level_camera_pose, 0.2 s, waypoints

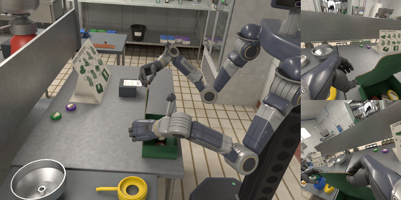R 18 555 1056, -3 42 -91, -100 -1 3, 0, tips 15 38 124, 20 51 126, 4 52 125, -13 51 122, -27 49 109. L 9 615 768, 1 75 66, 100 1 -2, 29, tips 15 -24 124, 21 -69 125, 4 -69 126, -12 -69 122, -27 -71 109. Base. Camera 840, 3 53 85, 100 -6 0
R504639514497542409400499503000t500500500i500500500m500500500r500500500l500500500 L502654442501575566600501498029t500500500i500500500m500500500r500500500l500500500 B500500500

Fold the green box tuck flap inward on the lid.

R507639514489541410402479503000t502518493i499490496m500496499r501496498 L502654442501575566600501498030t500499500m500501500r500499500
